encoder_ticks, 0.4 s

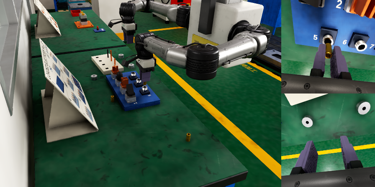R joints 94 89 -86 136 95 -95 55, 320 -390 150, 0 0 -100, -14 -99 0, 46. L joints 92 19 -94 110 91 -86 83, 432 1 103, 0 0 -100, -14 -99 0, 14. Torso joints 267. Base. Camera 951 906 630, -42 -76 -51, -88 48 0
3113,3058,1069,3598,3133,964,2679,46,3100,2262,974,3295,3083,1070,2989,14,267,0,0,2048

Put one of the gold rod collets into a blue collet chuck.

3115,3058,1070,3597,3135,962,2679,46,3103,2270,970,3298,3086,1087,2984,0,266,0,0,2048
